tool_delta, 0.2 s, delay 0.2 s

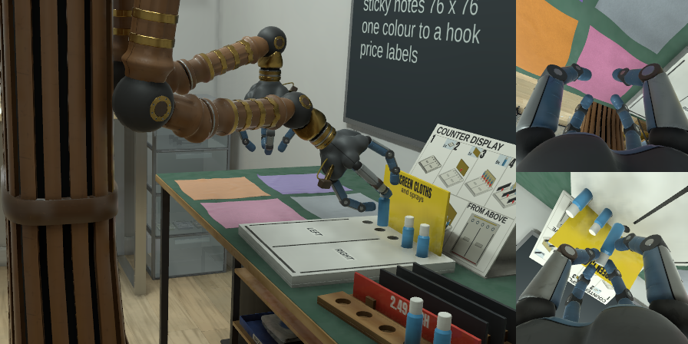R 304 397 1587, 76 64 12, -15 0 99, 17, tips 0 -19 178, 45 0 179, 0 17 182, -32 0 179. L 40 370 1926, 0 100 0, 100 0 9, 60, tips 0 40 179, 40 0 179, 0 -40 179, -40 0 179. Base. Camera 548, 1 23 97, 100 -4 0

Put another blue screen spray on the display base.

R490525542499501500486t500503498i500500500m499495497r500500500 L500500500500500500501i500500500m500500500r500500500 B500500500
